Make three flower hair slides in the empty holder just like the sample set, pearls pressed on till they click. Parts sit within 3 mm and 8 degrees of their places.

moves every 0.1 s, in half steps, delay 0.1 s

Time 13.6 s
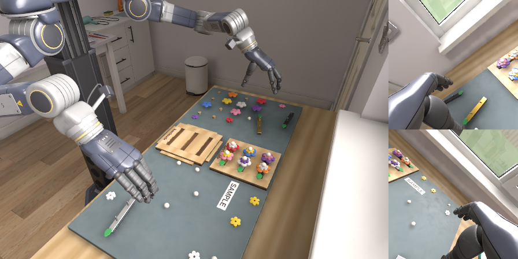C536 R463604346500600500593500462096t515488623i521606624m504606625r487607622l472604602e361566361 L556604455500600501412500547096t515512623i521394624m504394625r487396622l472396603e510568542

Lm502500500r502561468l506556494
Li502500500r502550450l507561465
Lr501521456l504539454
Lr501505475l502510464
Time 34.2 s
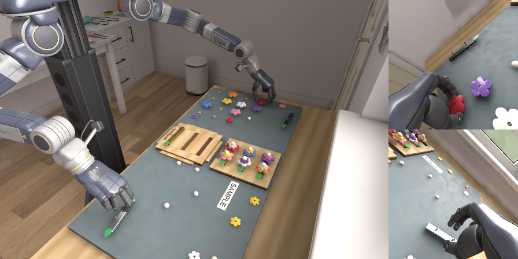C536 R448633354500600500593500462027t515526625i524568626m506568625r490540566l479539560e347582380 L572643500500600500415500553035t515477624i524428625m507427625r490460563l479461557e494571565

L494466498i499504500r500500497l500499498e504478508
L475458486500498500500t500494499i499503500r500500497l500500498
L452454473500494500500
L432460460500492500500r500499498l500499498
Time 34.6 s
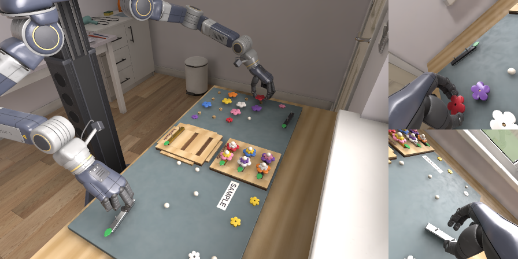C536 R448633354500600500593500462027t515526625i524568626m506568625r490540566l479539560e347582380 L567635497500600500414500551035t515478624i524428625m507428625r490460560l479460554e494567568

L421466453500490500500t501492498
L415474449500490500500i499504499r500499498e494510502
L413478449500490500500t501491499m500504499l500499498e498514496
L413480449500490500500r499499498e503522486
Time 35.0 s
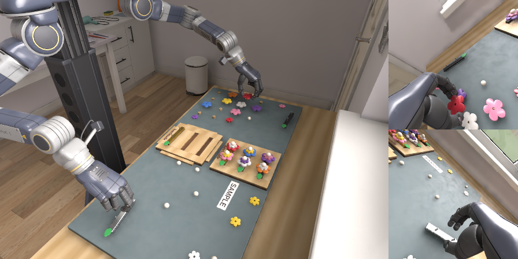C536 R448633354500600500593500462027t515526625i524568626m506568625r490540566l479539560e347582380 L549629486500600500410500545034t515477624i524428625m507428625r490459558l478459552e492569569

L413482449500490500500t500492499e507526478
L413486449500490502500e514526467
L411488449500490502500r500499499e519528459
L411488449500490500500e523530449
